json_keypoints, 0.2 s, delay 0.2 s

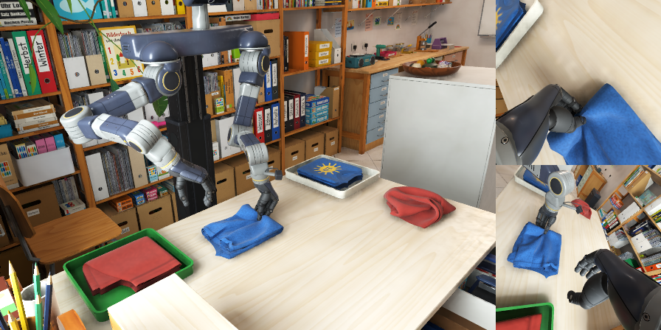R 430 -339 222, 0 0 -100, 48 88 0, 41, tips 15 19 125, 21 75 126, 4 74 125, -13 75 122, -28 77 109. L 393 -55 29, -4 -49 -87, -6 -87 49, 0, tips 15 -39 125, 21 -52 126, 2 -48 126, -12 -47 122, -28 -49 109. Base. Camera 1251 -853 717, -70 61 -38, 67 74 -5
{"right": {"points": [430.3, -338.7, 341.8, 415.6, -365.7, 221.9, 444.7, -312.5, 221.7], "thumb": [15.0, 18.9, 124.6], "index": [20.9, 74.6, 125.7], "middle": [4.0, 74.4, 125.4], "ring": [-12.5, 74.9, 121.7], "little": [-27.8, 76.5, 109.1]}, "left": {"points": [397.0, 4.0, 133.4, 391.9, -63.6, 33.8, 393.2, -46.2, 24.0], "thumb": [15.4, -38.7, 125.2], "index": [20.8, -52.5, 126.0], "middle": [1.8, -48.3, 125.9], "ring": [-12.3, -47.5, 122.0], "little": [-27.9, -48.8, 109.1]}, "base": [0.0, 0.0, 0.000]}

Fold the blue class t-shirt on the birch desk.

{"right": {"points": [430.4, -338.5, 341.9, 415.7, -365.5, 222.0, 444.8, -312.4, 221.8], "thumb": [15.5, 18.3, 123.7], "index": [20.9, 74.5, 125.7], "middle": [3.6, 74.8, 125.0], "ring": [-12.5, 74.6, 121.6], "little": [-27.7, 76.6, 109.1]}, "left": {"points": [396.0, -3.3, 166.8, 391.4, -64.5, 63.2, 392.7, -46.5, 54.5], "thumb": [19.0, -74.9, 106.9], "index": [19.3, -32.8, 116.8], "middle": [4.8, -37.9, 119.7], "ring": [-12.3, -47.3, 122.0], "little": [-27.7, -49.6, 109.1]}, "base": [0.0, 0.1, 0.000]}
